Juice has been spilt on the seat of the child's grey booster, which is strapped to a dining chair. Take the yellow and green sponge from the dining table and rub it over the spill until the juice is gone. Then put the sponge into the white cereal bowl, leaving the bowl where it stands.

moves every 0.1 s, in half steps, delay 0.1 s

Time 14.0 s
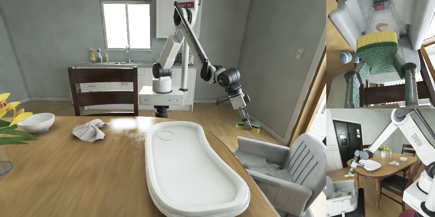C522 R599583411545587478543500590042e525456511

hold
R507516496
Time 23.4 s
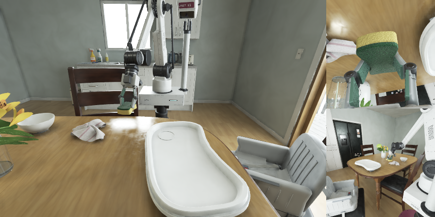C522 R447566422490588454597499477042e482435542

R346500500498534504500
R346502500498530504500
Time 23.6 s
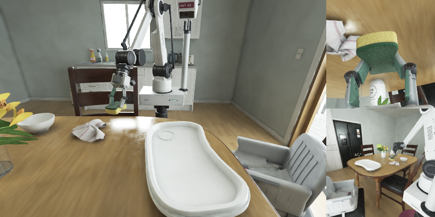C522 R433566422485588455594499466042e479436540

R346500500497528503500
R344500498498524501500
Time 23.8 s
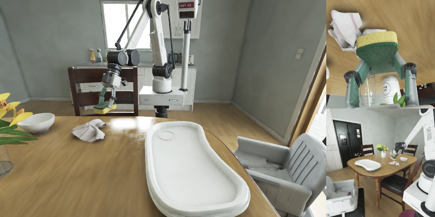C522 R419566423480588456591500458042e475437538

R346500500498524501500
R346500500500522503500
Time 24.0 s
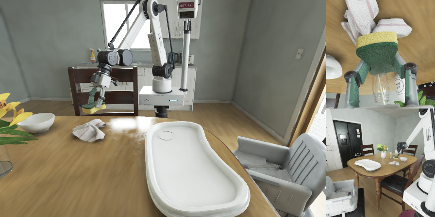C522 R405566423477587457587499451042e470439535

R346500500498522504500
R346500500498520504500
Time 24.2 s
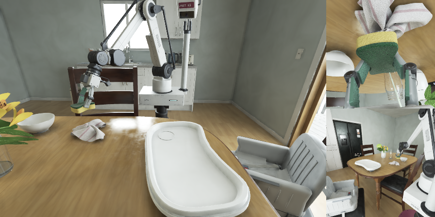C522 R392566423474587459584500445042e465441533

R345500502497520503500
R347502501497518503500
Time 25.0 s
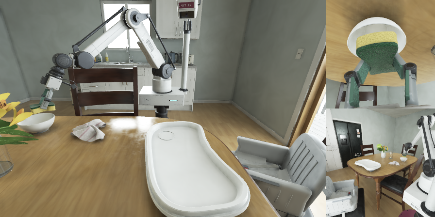C522 R341569425463586464571500429042e442455524

hold
hold
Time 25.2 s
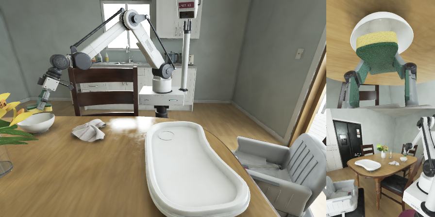C522 R338570425463585463570500429042e439457524

R500500500
hold
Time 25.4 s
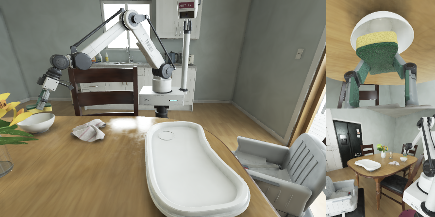C522 R338570425463585463570500429042e439457524

R499502498
R498508494
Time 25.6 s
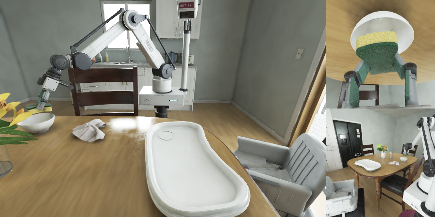C522 R338570425463585463570500429042e439457524

R494518487
R489532478
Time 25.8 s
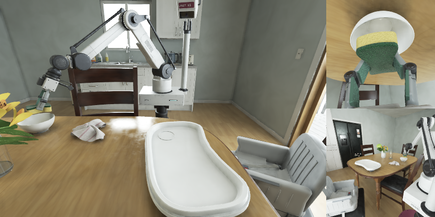C522 R337571424462585463570500428042e439457523

R485546473
R486560478
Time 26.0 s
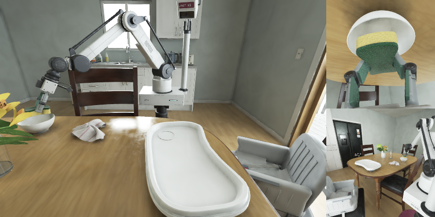C522 R336574422462585463570500428042e437459522

R491566484
R496564493
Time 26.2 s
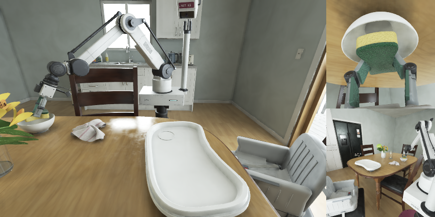C522 R335580420462585463570500428042e435463519

R500556497
R500542500
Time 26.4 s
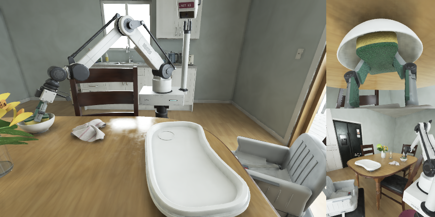C522 R335585420462585463570500428042e433466516

R500528500
hold
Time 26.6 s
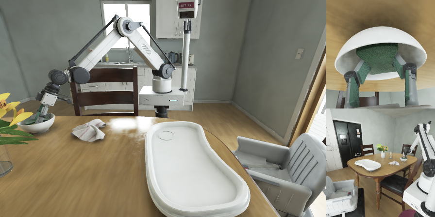C522 R335589420462585463570500428042e431468515

hold
hold
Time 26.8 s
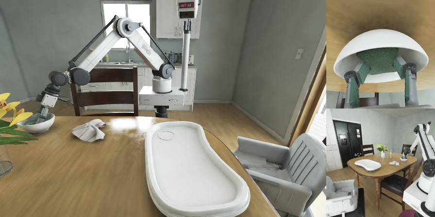C522 R335590419462585463570500429042e431469515

R500500500500500500534
hold
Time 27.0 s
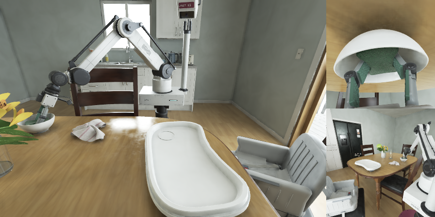C522 R335590420462585463570500429042e431469515

hold
hold
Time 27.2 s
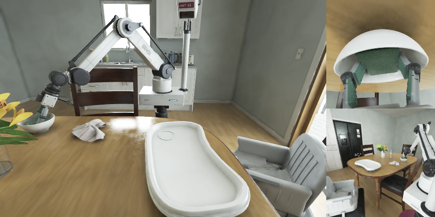C522 R335590420462585463570500429063e431469515

hold
hold
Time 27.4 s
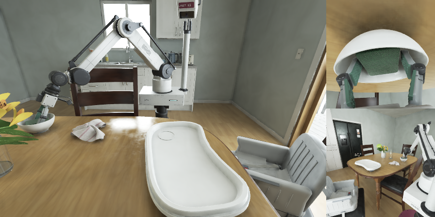C522 R335590420462585463570500428076e431469515

R500498500
R501486502
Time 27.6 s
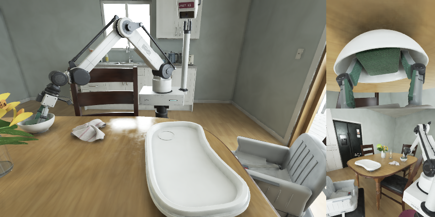C522 R335590420462585463570500428076e431469515

R504468505500500500505
R511440512
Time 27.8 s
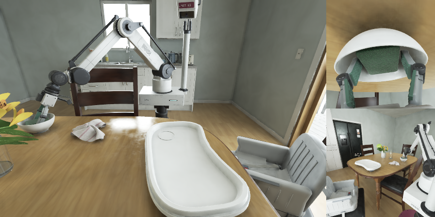C522 R335589420462585463570500429076e431469515

R519414518500500500523
R529400530
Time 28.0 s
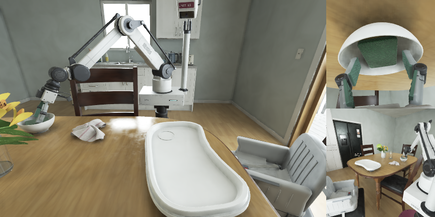C522 R336583421462585463570500428083e433466517

R539396538500500500532
R545402546
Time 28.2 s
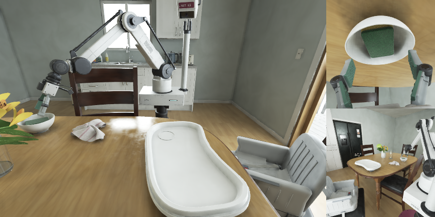C522 R338574423463585463570500428102e437460521

R545410546500500500518
R537430537
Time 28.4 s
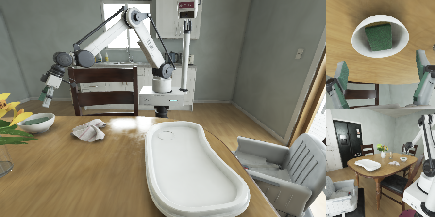C522 R343565428463585463570500428121e442454526

R525452526
R513476512
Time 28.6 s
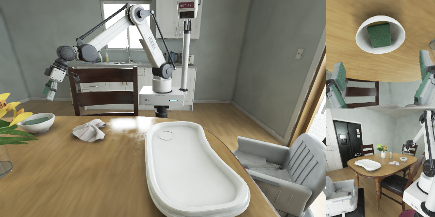C522 R346558431463585463570500428126e447449531

R504490505
hold
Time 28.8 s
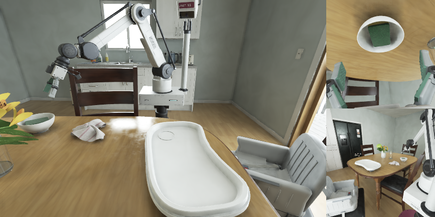C522 R347556432463585463570500428126e449447533

hold
hold
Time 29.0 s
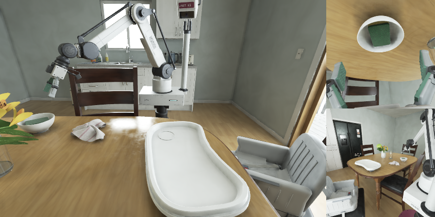C522 R347556432463585463570500428126e449447533

hold
R500500500
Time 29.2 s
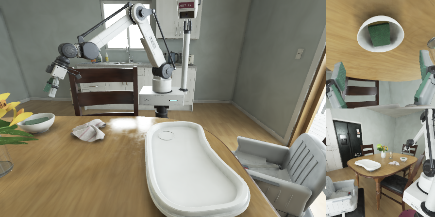C522 R347556432463585463570500428126e449447533

hold
hold
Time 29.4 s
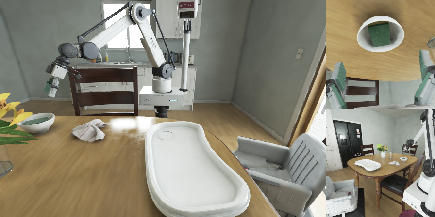C522 R347556432463585463570500428126e449447533

hold
hold
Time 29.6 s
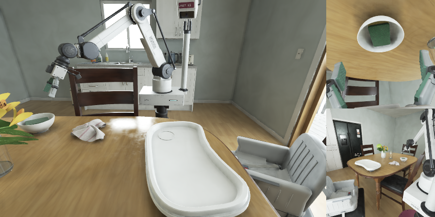C522 R347556432463585463570500428126e449447533

hold
hold
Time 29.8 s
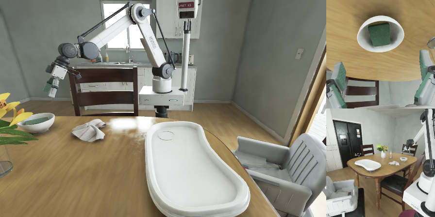C522 R347556432463585463570500428126e449447533

hold
hold
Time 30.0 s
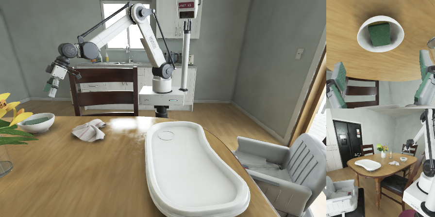C522 R347556432463585463570500428126e449447533

hold
hold
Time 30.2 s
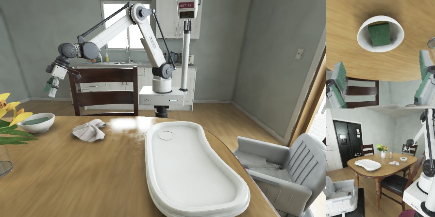C522 R347556432463585463570500428126e449447533

done
